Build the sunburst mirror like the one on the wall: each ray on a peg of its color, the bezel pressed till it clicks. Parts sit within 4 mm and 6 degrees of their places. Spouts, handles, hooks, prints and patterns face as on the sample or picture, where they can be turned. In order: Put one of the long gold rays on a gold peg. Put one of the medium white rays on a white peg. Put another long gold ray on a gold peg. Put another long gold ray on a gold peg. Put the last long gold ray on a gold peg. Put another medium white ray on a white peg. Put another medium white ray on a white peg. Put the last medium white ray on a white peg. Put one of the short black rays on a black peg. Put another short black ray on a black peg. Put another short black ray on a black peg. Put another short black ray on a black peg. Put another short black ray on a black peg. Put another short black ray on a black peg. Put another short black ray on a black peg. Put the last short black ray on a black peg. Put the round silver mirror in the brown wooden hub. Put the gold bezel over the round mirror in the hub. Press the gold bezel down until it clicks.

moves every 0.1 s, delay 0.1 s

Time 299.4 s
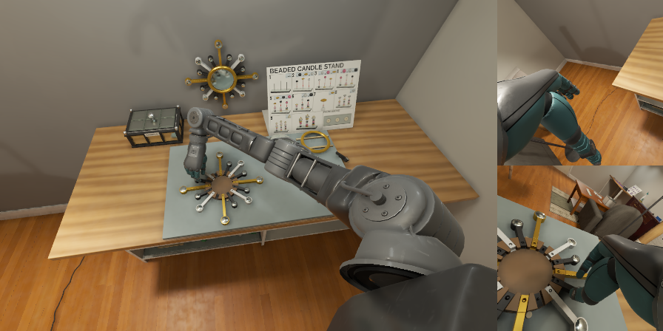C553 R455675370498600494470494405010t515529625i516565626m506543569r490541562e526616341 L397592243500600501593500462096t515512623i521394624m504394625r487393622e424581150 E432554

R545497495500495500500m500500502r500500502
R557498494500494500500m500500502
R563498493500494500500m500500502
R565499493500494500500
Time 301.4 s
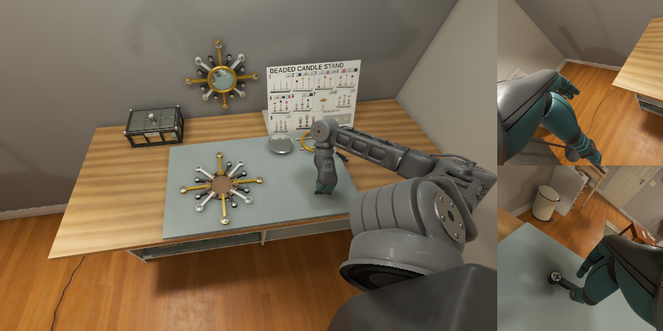C553 R570675356499600499512499401011t515528625i516565626m506544574r490540566e616603314 L397592243500600501593500462096t515512623i521394624m504394625r487393622e423581150 E432554

hold
hold
hold
R500504500
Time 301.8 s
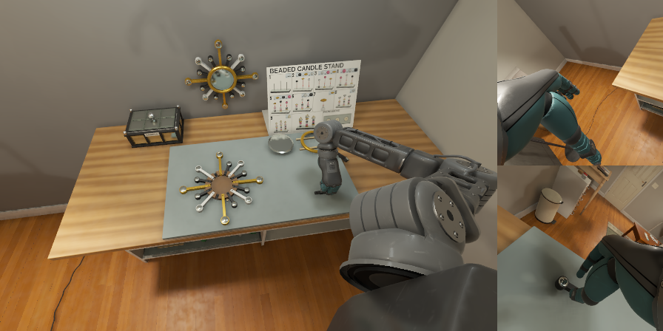C553 R573676356500600499514499401011t515528625i516565626m506544574r490540566e616603314 L397592243500600500593500462096t515512623i521394624m504394625r487393622e423581150 E432554

R500508500500501500500
R500511500
R499511500
R500509500
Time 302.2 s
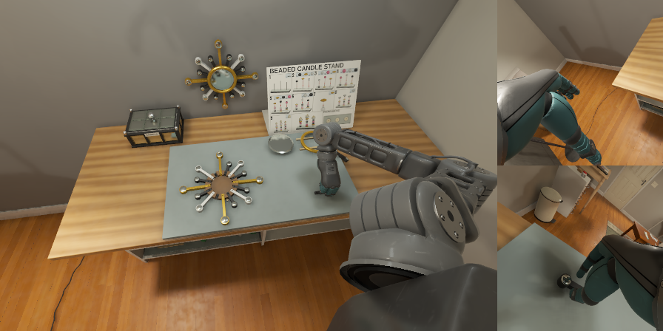C553 R573679356500600499513499401011t515528625i516565626m506544574r490540566e616604314 L397592243500600500593500462096t515512623i521394624m504394625r487393622e423581150 E432554

R500506500t500506500i500494500
R500503500
Rt500506500i500494500
Rt500506500i501494500
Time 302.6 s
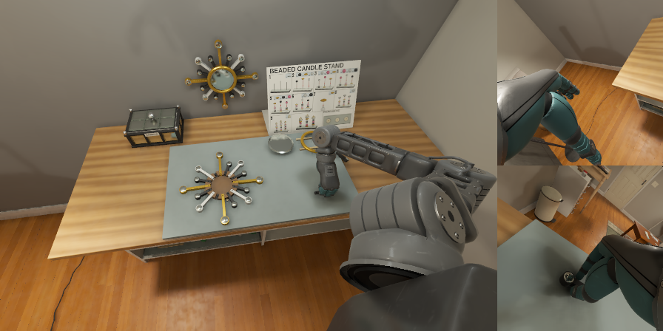C553 R573681356500600499513499401004t515533625i516560626m506544574r490540566e615604314 L397592243500600500593500462096t515512623i521394624m504394625r487393622e423581150 E432554

Rt500506500i501494500
Rt500502499i500497499
Rt501506497i501493497m500500499r500500499
Rt501508497i502491497m500500497r500500497
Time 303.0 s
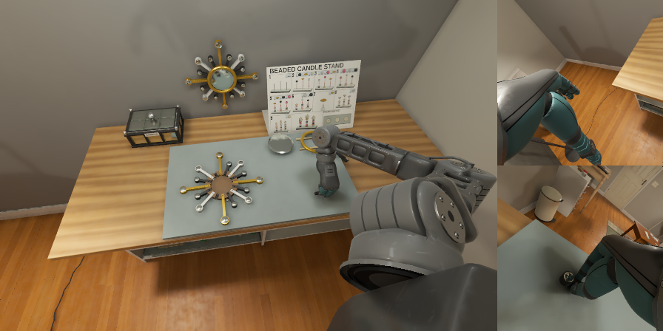C553 R573681356500600499513499401000t515536625i516558626m506544574r490540566e615604314 L397592243500600500593500462096t515512623i521394624m504394625r487393622e423581150 E432554

R500499500i501492497
R500495500m500500497r500500497
R500490500m500500497r500500497
R500484500i501493498m500500497r500500497
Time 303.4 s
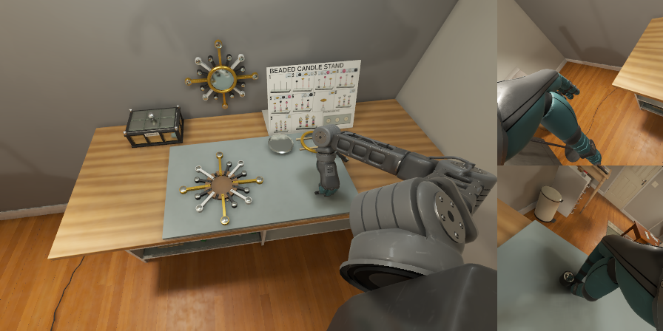C553 R573680356500600499513499401000t515536624i516557625m506544570r490540562e615604314 L397592243500600500593500462096t515512623i521394624m504394625r487393622e423581150 E432554

R499481500500501500500
R493484499500504500500m500500497r500501498
R484489499501509500500
R468492497501517500500
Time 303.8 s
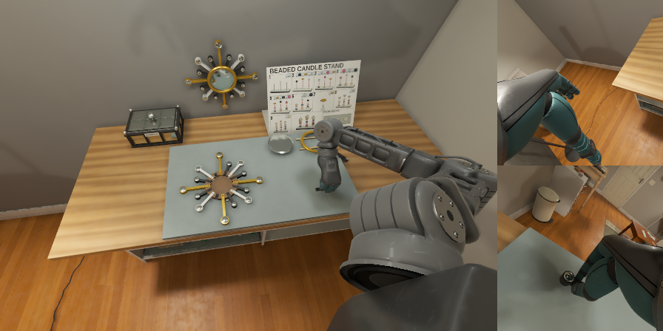C553 R571674355500600500509500400000t515536624i516557626m506544567r490541559e616603313 L397592243500600501593500462096t515512623i521394624m504394625r487393622e423581150 E432554

R455494495501524499500m500500498r500501498
R444495493501530499500
R439495493501534499500
R436496493501535499500
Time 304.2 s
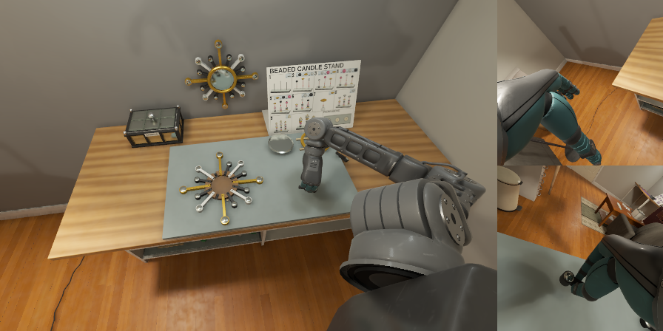C553 R552671354502600502475502403000t515536624i516557626m507544565r490542557e613610313 L397592243500600500593500462096t515512623i521394624m504394625r487393622e423581150 E432554

R436497493501535499500e484521500
R436498493501535498500
R436499493501536498500
R435500493500536499500
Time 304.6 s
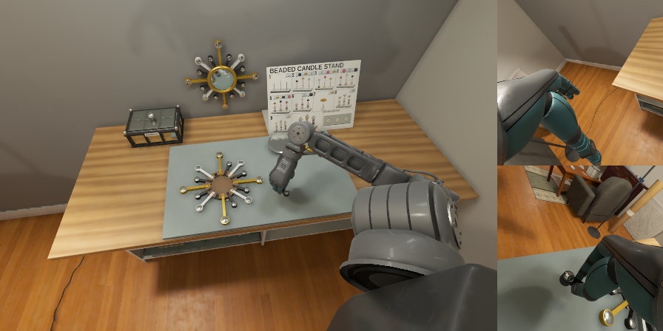C554 R529676344506600501433505426000t515536624i516557626m507544565r490542557e608625307 L400598236500600500593500463096t515512623i521394624m504394625r487393622e427587143 E432554

R435501493500536499500
R436503493500535498500
R436504493500535498500
R435505493500535498500e462526499
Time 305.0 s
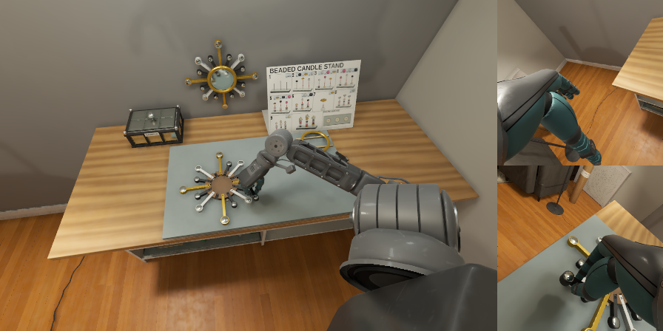C554 R503677341509600498406508467000t515536624i516557626m507544565r490542557e598633308 L400598236500600500593500463096t515512623i521394624m504394625r487393622e427587143 E432554

R437506493500535499500e457528495
R443507494500531499500e456525493
R452507495500526499500
R465507496500519499500
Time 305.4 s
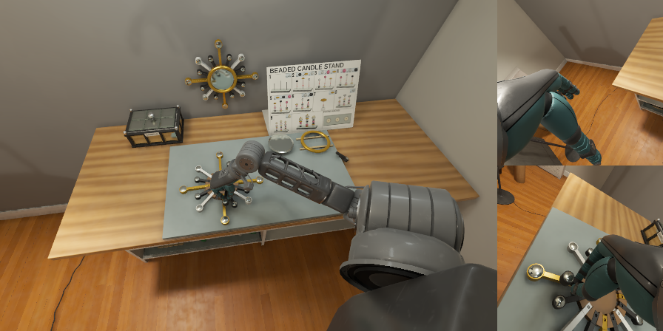C554 R479680339510599493401510512000t515536624i516557626m507544565r490542557e582643308 L400598236500600500593500463096t515512623i521394624m504394625r487393622e427587143 E432554

R478508497500513500500
R491506499500506500500
hold
R500500501
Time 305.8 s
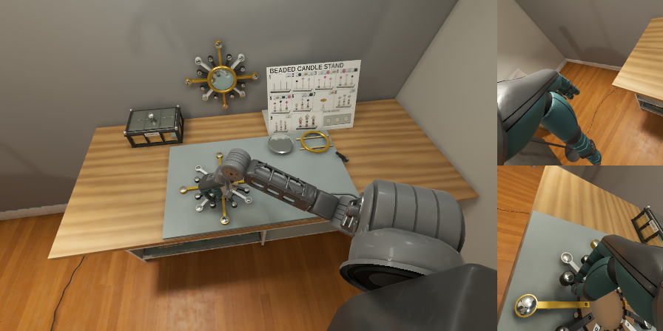C553 R469676345509599491405511528000t515536624i516557626m507544565r490542557e570641311 L397592243500600500593500462096t515512623i521394624m504394625r487393622e423581150 E432554

hold
hold
R500505500500499501500
R500510500501498501500
R501511499
